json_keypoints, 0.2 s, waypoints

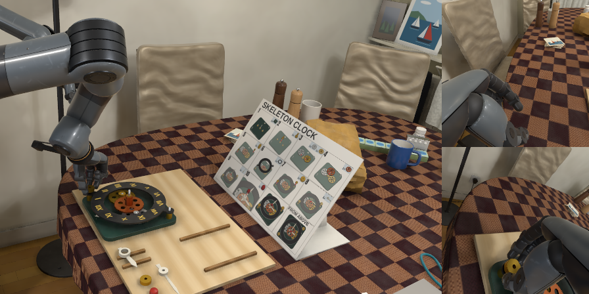R 398 -99 68, 2 -2 -100, 79 62 0, 20, tips 17 28 123, 25 64 125, 6 65 124, -13 40 66. L 496 168 175, 18 -51 -84, -87 -48 11, 13, tips 16 -26 123, 25 -67 125, 6 -43 74, -13 -40 67. Base. Camera -12 -1092 736, 59 68 -44, 79 -61 11
{"right": {"points": [395.8, -97.2, 188.4, 382.1, -111.4, 68.3, 413.4, -86.8, 68.4], "thumb": [16.8, 27.8, 123.4], "index": [25.0, 63.9, 124.8], "middle": [5.6, 64.5, 124.2], "ring": [-13.1, 40.0, 66.3]}, "left": {"points": [474.6, 228.5, 276.6, 481.6, 159.6, 177.2, 510.3, 175.5, 173.7], "thumb": [16.3, -25.6, 123.4], "index": [25.3, -66.9, 125.0], "middle": [5.6, -43.3, 74.4], "ring": [-13.1, -40.3, 66.7]}, "base": [0.0, 0.0, 0.000]}

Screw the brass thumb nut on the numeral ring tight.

{"right": {"points": [396.1, -96.3, 187.2, 379.4, -105.0, 67.1, 416.3, -91.1, 67.4], "thumb": [16.9, 25.8, 123.4], "middle": [5.6, 60.6, 124.3], "ring": [-13.2, 40.0, 66.4]}, "left": {"points": [474.6, 228.4, 276.4, 481.3, 159.4, 177.0, 510.5, 175.6, 173.5], "thumb": [16.4, -25.5, 123.5], "index": [24.7, -67.0, 125.0], "middle": [5.6, -43.3, 74.5], "ring": [-13.1, -40.3, 66.8]}, "base": [-0.1, 0.0, 0.000]}
